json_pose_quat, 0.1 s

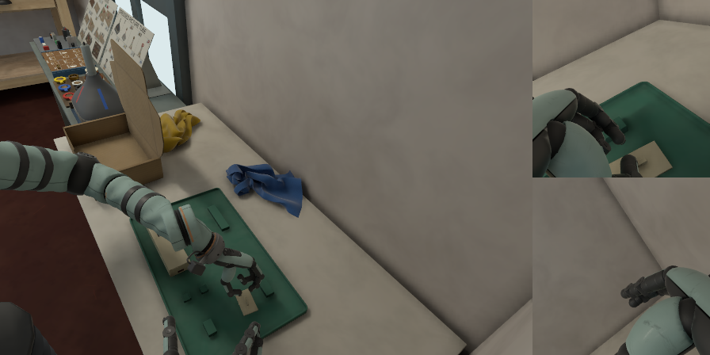R 456 -60 290, 33 93 -15, 94 -33 -1, 81, tips 13 -10 103, 18 89 104, 3 90 105. L 546 119 33, 8 -47 -88, -99 -16 0, 6, tips 14 -26 91, 15 -52 92, 5 -37 62. Base. Camera 440 -245 678, 25 72 -64, 96 -27 7
{"right": {"position": [0.456, -0.060, 0.290], "rotation": [0.381, -0.621, -0.435, -0.529], "gripper": 0.081, "thumb": [0.013, -0.010, 0.103], "index": [0.018, 0.089, 0.104], "middle": [0.003, 0.090, 0.105]}, "left": {"position": [0.546, 0.119, 0.033], "rotation": [0.161, 0.739, -0.627, 0.188], "gripper": 0.006, "thumb": [0.014, -0.026, 0.091], "index": [0.015, -0.052, 0.092], "middle": [0.005, -0.037, 0.062]}, "base": [0.000, 0.000, 0.000]}

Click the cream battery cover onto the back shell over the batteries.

{"left": {"position": [0.547, 0.116, 0.021], "rotation": [0.161, 0.740, -0.625, 0.188], "index": [0.015, -0.053, 0.092], "middle": [0.004, -0.037, 0.062]}}
